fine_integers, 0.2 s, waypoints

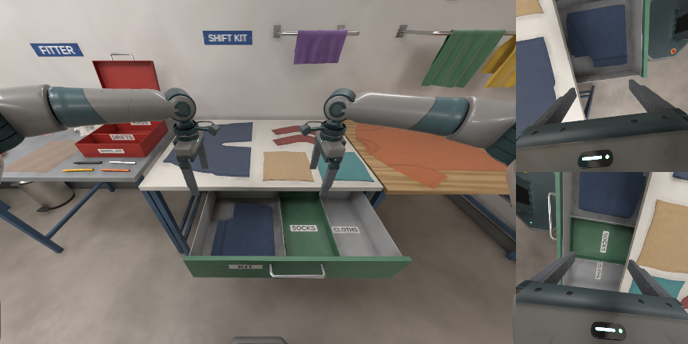R 604 -215 349, 0 1 -100, 100 0 0, 128. L 605 205 350, 0 1 -100, -100 0 0, 128. Base. Head 0 40. Camera 139 -2 771, 76 0 -65, 0 -100 0
60388,-21479,34879,-22176,-22189,-41,12766,60537,20497,34988,-22196,22147,28,12800,0,0,0,10,6992

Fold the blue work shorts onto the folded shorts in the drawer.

60405,-21412,34921,-22188,-22195,-33,12767,60574,20594,34980,-22217,22152,5,12800,3051,2724,3,10,6992
